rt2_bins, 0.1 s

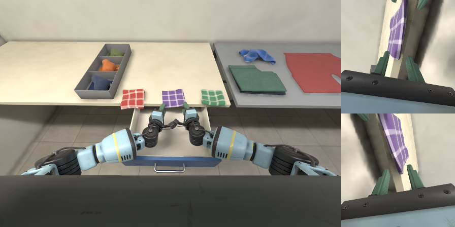R 605 -79 804, 95 17 -25, 25 0 97, 41. L 597 40 801, 94 -24 -23, -24 1 -97, 39. Base. Head 0 54. Camera 163 0 1352, 59 0 -81, 0 -100 0

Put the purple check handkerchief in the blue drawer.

0 132 129 128 126 128 127 161 133 127 128 128 128 128 163 128 128 128 128 128
